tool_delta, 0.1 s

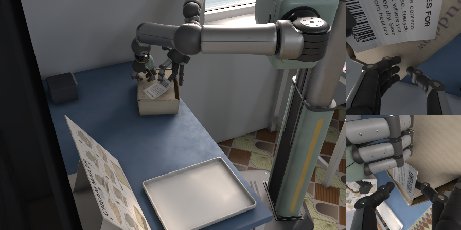R -23 898 1369, -48 77 -42, 49 64 59, 37, tips 0 -28 145, 23 108 124, 0 26 146, -23 103 129. L -114 923 1424, -1 89 46, -90 19 -40, 13, tips 0 16 145, 23 -13 145, 0 -15 147, -23 -14 147. Base. Camera 1820, 1 62 78, 100 -1 0

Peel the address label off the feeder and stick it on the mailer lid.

R500497495500500501499t500499500i500506490m500500500r500500500 L503501503500500500501t500500500i500498502m500500500r500500500 B500500500
